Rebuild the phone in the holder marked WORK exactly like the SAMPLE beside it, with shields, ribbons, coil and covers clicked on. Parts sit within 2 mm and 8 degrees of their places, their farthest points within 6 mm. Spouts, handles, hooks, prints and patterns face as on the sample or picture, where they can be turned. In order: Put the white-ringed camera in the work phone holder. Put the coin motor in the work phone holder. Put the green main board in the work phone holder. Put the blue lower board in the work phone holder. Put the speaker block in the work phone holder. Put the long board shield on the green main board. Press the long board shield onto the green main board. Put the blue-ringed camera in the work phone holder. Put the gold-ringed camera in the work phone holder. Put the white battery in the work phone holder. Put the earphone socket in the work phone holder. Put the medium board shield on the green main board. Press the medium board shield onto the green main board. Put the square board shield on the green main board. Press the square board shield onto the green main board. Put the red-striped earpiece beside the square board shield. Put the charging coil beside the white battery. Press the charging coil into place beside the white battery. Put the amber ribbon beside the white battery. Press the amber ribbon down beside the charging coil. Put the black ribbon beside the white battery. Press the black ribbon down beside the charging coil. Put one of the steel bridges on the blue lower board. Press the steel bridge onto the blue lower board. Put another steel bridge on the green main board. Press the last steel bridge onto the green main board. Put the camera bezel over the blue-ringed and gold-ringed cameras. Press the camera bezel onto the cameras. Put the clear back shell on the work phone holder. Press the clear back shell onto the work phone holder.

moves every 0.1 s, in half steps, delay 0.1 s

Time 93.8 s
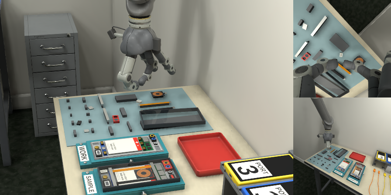C525 R497633546500600500558500581011t500479657i530620661m500513659r470622660e442482546

R501520498t500505497i500504497m500493496r500502498
R500520500t500511494i500500499m500481489r500499500
R499520502t500501501i500505496m500502501r500505496
R499520502r500505496
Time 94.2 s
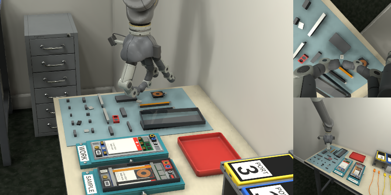C525 R497638546500600500558500581000t500486655i530621660m500506655r470618663e444486546

R500516500r500508493
R500510500r500503497
Rt500499500r500501499
hold
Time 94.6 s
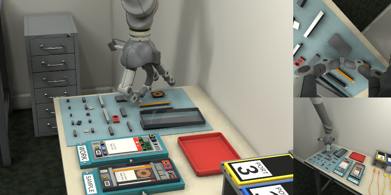C525 R497641546500600500558500581008t500483658i530625657m500514660r470624657e445488546

hold
R500504500
R500510500
R500512500500498500500
R501510498
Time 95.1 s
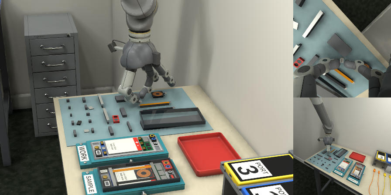C525 R497642546500600500557500582009t500483658i530625657m500515660r470625657e445489546

hold
hold
hold
Rt500505500m500495500
hold
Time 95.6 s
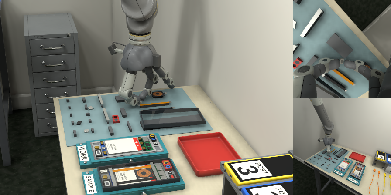C525 R497643546500600500557499582005t500485658i530625657m500513660r470625657e446489546

Rt500505500m500495500
Rt500504500m500495500
R499494502t500500499i500498502m500498498r500498502
R499482502i500496504r500496503
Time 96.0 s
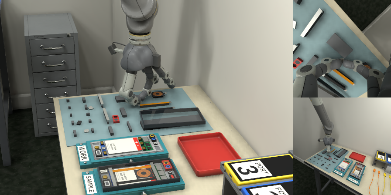C525 R497642546500600501557499582002t500486659i530624658m500511661r470624658e445489546

R496466492499498502500r500496503
R491454474500494500500m500498499r500497503
R480460449500486500500t500501499i500498501r500496504
R470476420500474500500
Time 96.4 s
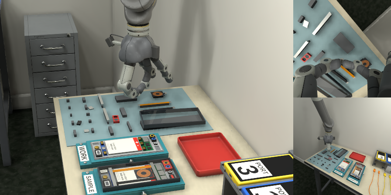C525 R494633538500600500550500586002t500486658i530620661m500511660r470619662e443480541

R463490404500466500500i500498502r500499501
R460498398500464500500i500496503
R460500398499462502500
R460500398499462502500i500499500
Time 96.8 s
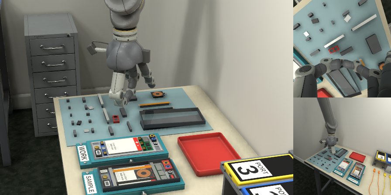C525 R486633515500600500523500597002t500486658i530612667m500511660r470619662e445474522

R460500398500464500500
R459500397502464501500e495488412
R461502404500464503500e492492420
R467504415499464502500
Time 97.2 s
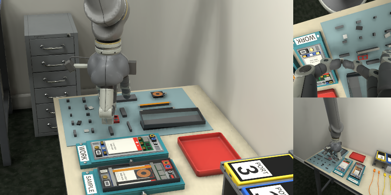C525 R477633493500600500495500600002t500486658i530613667m500511660r470619662e444471503

R473508430500466500500
R478516445500472500500
R486522464500480500500
R494522482498490499500
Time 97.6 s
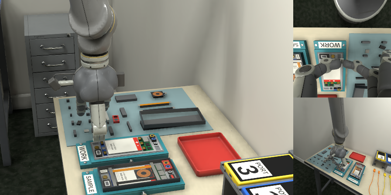C525 R473636483500600501477499597002t500486658i530613667m500511660r470619662e443473490

R498516496
hold
R500502500
hold
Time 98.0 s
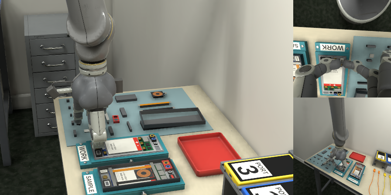C525 R473639483500600500476500597002t500486658i530613667m500511660r470619662e444475489

R500500500
R500500500
R500504500
R500506500500498500500
hold
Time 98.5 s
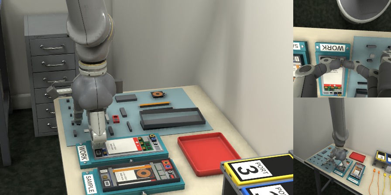C525 R473639482500600500475500597002t500486658i530613667m500511660r470619662e444476489

hold
R499500502
hold
hold
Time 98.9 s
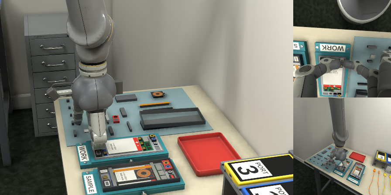C525 R473639483500600500475500597002t500486658i530613667m500511660r470619662e444476490

hold
hold
hold
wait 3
Ri500505497m500499499
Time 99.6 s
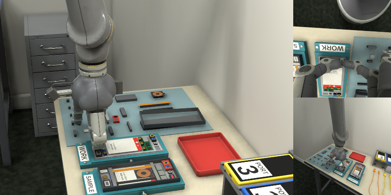C525 R473639483500600500475500597002t500486658i530613667m500511660r470619662e444476490

Rt500501500i500501499m500499500
Rt500499500i500499501m500501500
Rt500498500m500502500
Ri500499501
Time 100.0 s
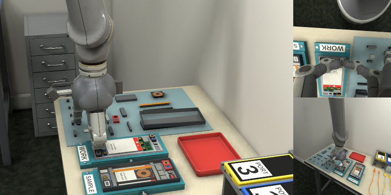C525 R473639483500600500475500597003t500485657i530614666m500512660r470619662e444476490

Rt500498500
R500498500m500501500
R500492500
R500488500i500504497m500501500r500502498
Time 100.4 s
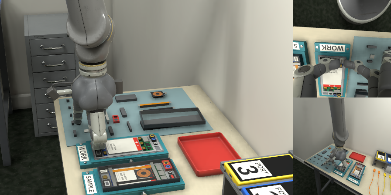C525 R473638483500600500475500597006t500484657i530613667m500513660r470619662e444475490

R500492500i500507494r500504497
Rr500504496
Ri500505496r500505496
Ri500505496
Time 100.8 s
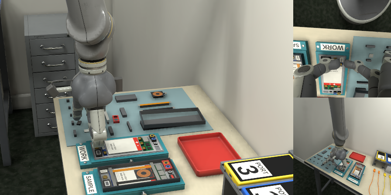C525 R473638483500600500475500597007t500484657i530617663m500514660r470623658e444474490

R500496503t500496501m500504500r500502498
R499488507i500505495
R497482519502498501500i500505496
R493482539502494501500t500498500m500502500
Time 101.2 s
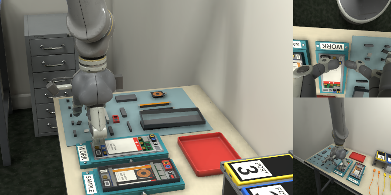C525 R472635486500600500474500597014t500480658i530621661m500517660r470624657e443472491

R491488560502492501500
R489492582502492501500i500504496
R485496595502494501500
R484500599502494501500
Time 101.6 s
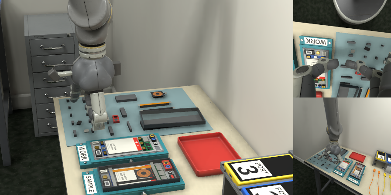C525 R470633504499600501469498595015t500480658i530622660m500518660r470624657e443469502

R486500601503492500500i500504496
R486500601503492500500i500503497
R485502595502494501500
R486506585502494501500
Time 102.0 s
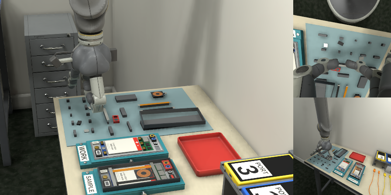C525 R467634523499600503464497593016t500480658i530621660m500518660r470624657e443469517

R489514572503494500500
R493522552i500503497
R494528532500498500500
R498526514
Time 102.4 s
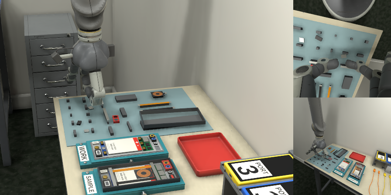C525 R465639536499600503461497592016t500480658i530620661m500518660r470624657e444473526

R499520504i500503497
hold
R501502498i500503497
Ri500506495
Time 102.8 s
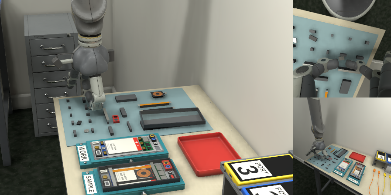C525 R465641536499600503461497592016t500480658i530618663m500518660r470624657e445475527

hold
R500502500i500505496
R500506500i500503497
R500510500
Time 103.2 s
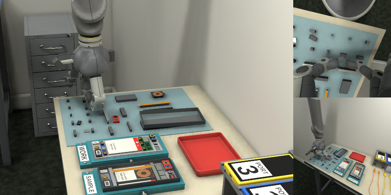C525 R465642536499600503461497592016t500480658i530624658m500518660r470624657e445476527

R500512500
R500510500500498500500
hold
hold
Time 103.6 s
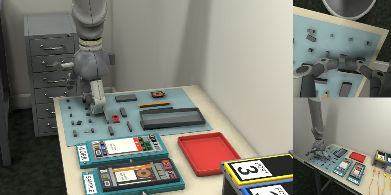C525 R465643536499600503460497592016t500480658i530625657m500518660r470624657e446478527

Rt500502500m500498500
Rt500505500m500495500
Rm500495500
Rt500504500m500495500
Rt500499500m500499500
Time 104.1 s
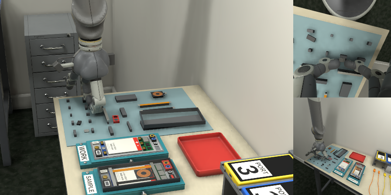C525 R465643536499600503460497592009t500483658i530625657m500515661r470624657e446478527

Rt500500499i500497502m500497498r500498502
Ri500495505r500495504
R500490500t500501499i500494505r500494505
R500476500t500502499i500495505r500494505
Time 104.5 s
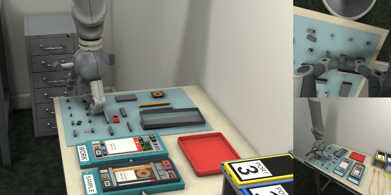C525 R465643536499600503460497592009t500482658i530621661m500514660r470620660e446477527

R506464490i500496503e485468493
R517456477500502500500i500497502r500497502e484464481
R534462453502504501500i500499501e491474461
R551478430502506501500i500499500r500499501e502492439
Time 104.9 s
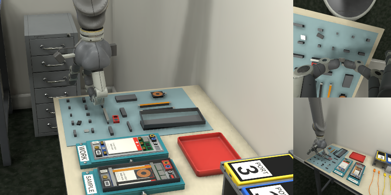C525 R469634531499600503461496592009t500482658i530617664m500514660r470616664e443470522

R561492415502506501500e510508430
R565500411502506501500
R565500414500508500500
R565500414500508500500
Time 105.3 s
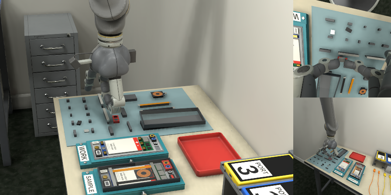C525 R483633512498600504466495594009t500482658i530615664m500514660r470616664e445473507

R563500412500508500500
R563500412501508498500
R559502421501506498500
R554504430500506500500
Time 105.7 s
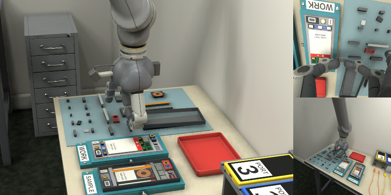C525 R498633491498600506472494596009t500482658i530615664m500514660r470616664e447479494

R543510442500508500500
R533516455
R520520473501504498500
R509520489
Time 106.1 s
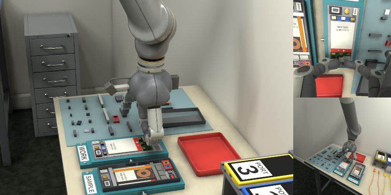C525 R504637483498600507476493597009t500482658i530615664m500514660r470616664e449487488

R503514497
hold
hold
R500502500
R500504500
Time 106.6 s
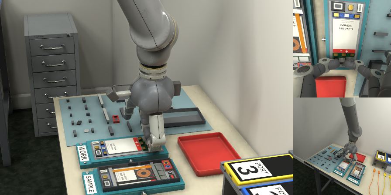C525 R505639482499600506476493597009t500482658i530615664m500514660r470616664e450489487

R499504502
hold
hold
hold
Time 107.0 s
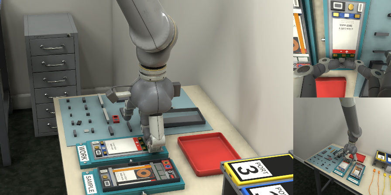C525 R504639483499600506476493597009t500482658i530615664m500514660r470616664e450489487

Rt500501500m500499500
Rt500499500m500499500
Rt500498500m500502500
hold
hold
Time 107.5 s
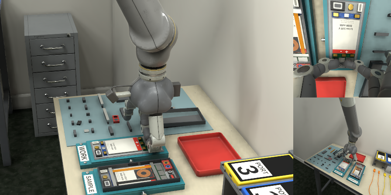C525 R504639483499600506476493597010t500481658i530615664m500515660r470616664e450489487

Rt500499500
R500496500
R500490500
R500488500i500504497m500501500r500504497
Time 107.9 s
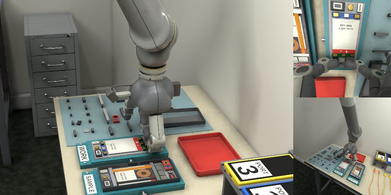C525 R505638483499600506476493597012t500480658i530615664m500516660r470616664e449488488

Ri500506495r500506495
Ri500507495r500507494
hold
Ri500504497r500503497
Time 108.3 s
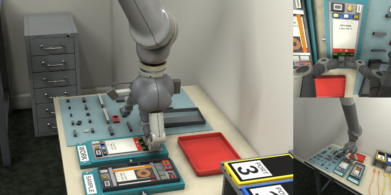C525 R505637483499600506476493597013t500480658i530623658m500517660r470623658e449488488

R498500499t500505500m500495500r500502498
R494502498502500501500
R493504496504500501500t500505500m500495500e500502494
R494506498504500501500t500504500m500494500e501506493
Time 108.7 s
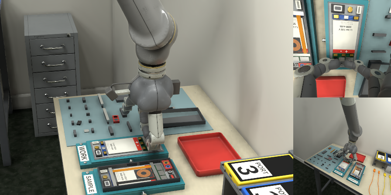C525 R503638482498600508476492597005t500485658i530624657m500512660r470624657e449488487

R496508499t500504500m500495500
R498512499t500504500m500496500
R501516498t500504500
R500522500t500499500
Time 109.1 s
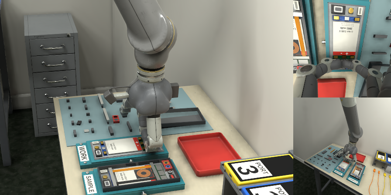C525 R503639482498600509476491597000t500488657i530624657m500509660r470624657e449489486

R499526502i500499501m500498499r500499501
R499530502t500498501i500497502m500498500r500498502
R499532502i500497503r500497503
hold
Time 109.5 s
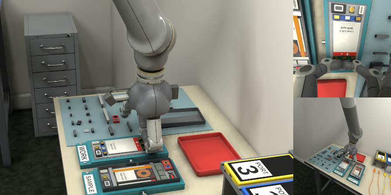C525 R503640482499600509476491597000t500488654i530622659m500509657r470623659e450490486

hold
R499514502i500498501r500499501
R499498502t500497503i500499500m500500502r500500499
R499488502t500495503i500502498m500504502r500502498
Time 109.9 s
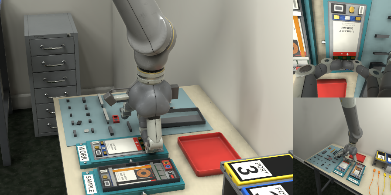C525 R503640482498600509476491597000t500488656i530620661m500508659r470621660e449489486

R496478502t500494502i500505496m500507501r500504497
R486472507m500507501
R473476514
R455484525497500500500m500502500
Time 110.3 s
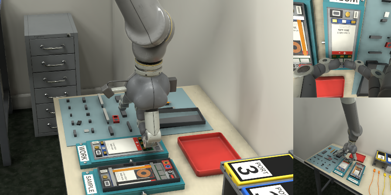C525 R500635484498600509476491597010t500482658i530625657m500516660r470625657e447484486

R436490535
R421496544497500500500
R416500547496500499500
R417500545
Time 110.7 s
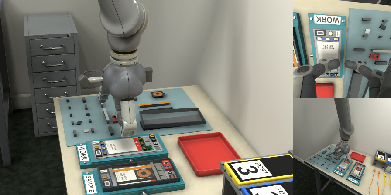C525 R484634492499600506476494597011t500482658i530625657m500516660r470625657e444474492

R419502547497500500500
R427506540497500500500
R438512534497500500500
R455522525
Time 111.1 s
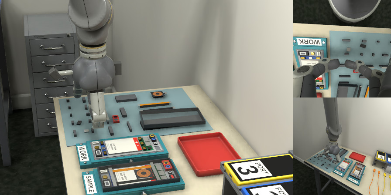C525 R468635501500600504476496597011t500482658i530625657m500516660r470625657e443470499

R471528515
R486526507
R496520502
R500512500
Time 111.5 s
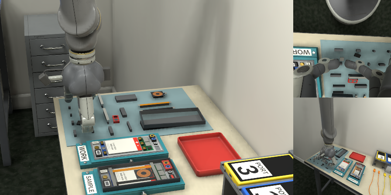C525 R464641503499600503476496597011t500482658i530625657m500516660r470625657e445474500

hold
R500500500
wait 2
R500504500
R500510500
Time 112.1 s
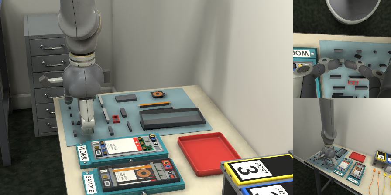C525 R464641503499600503476496597011t500482658i530625657m500516660r470625657e446475500

R500512500
R500510500
R500506500
hold
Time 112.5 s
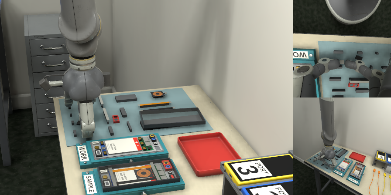C525 R464643503499600504476496597011t500482658i530625657m500516660r470625657e447477500

hold
Rt500505500m500496500
Rm500495500
Rt500505500
Rt500504500m500495500
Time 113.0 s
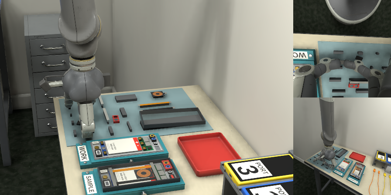C525 R464643503499600503476496597005t500485658i530625657m500513660r470625657e447477500

Rt500500499i500498501m500498499r500499501
Ri500497503m500498498r500497503
R502500501i500495504r500496503
R502488501i500494505r500496503
R501476498i500497503r500497502
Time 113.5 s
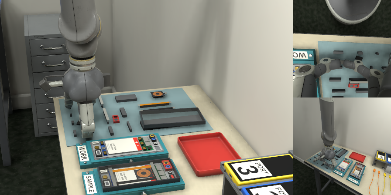C525 R464642503499600503476496597005t500485658i530618663m500513660r470620661e446476500

R509466492r500496503
R523460485
R546468471e490482494
R567482457e500502487
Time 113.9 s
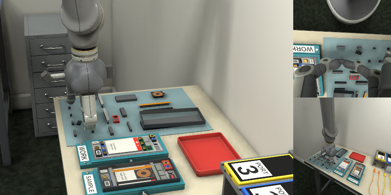C525 R468635501499600503476496597005t500485658i530618663m500513660r470617663e443470499

R578492451e507518477
R582498446
R581500448
R577502449
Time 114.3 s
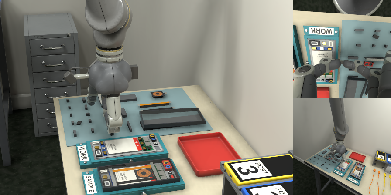C525 R485634490499600504476496597005t500484658i530618663m500513660r470617663e445476493

R570502454
R559504461
R546510471
R535514477
